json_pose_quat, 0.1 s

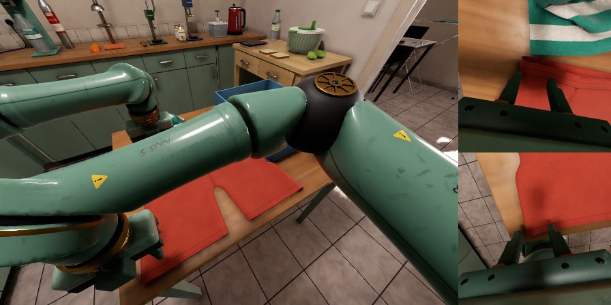R 274 167 54, -1 0 -100, 54 -84 -1, 45. L 560 236 51, -1 0 -100, 52 -86 0, 45. Base. Head 3 46. Camera 229 4 399, 70 4 -72, 5 -100 0
{"right": {"position": [0.274, 0.167, 0.054], "rotation": [0.001, -0.959, -0.283, 0.007], "gripper": 0.045}, "left": {"position": [0.560, 0.236, 0.051], "rotation": [0.001, -0.964, -0.268, 0.002], "gripper": 0.045}, "base": [0.000, 0.000, 0.000], "head": [0.052, 0.798]}

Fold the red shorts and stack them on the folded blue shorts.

{"right": {"position": [0.274, 0.168, 0.044]}, "left": {"position": [0.559, 0.242, 0.040], "rotation": [0.001, -0.963, -0.268, 0.002]}}
